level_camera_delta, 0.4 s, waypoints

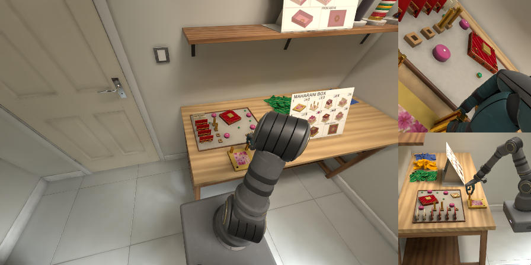R 282 614 453, -1 100 2, -17 -2 98, 3, tips 13 28 104, 13 49 106, 6 37 53. Base. Camera 681, 0 75 67, 100 0 0

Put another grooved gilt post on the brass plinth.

R500501500500500500503t500498500i500501500m500500500 B500500500
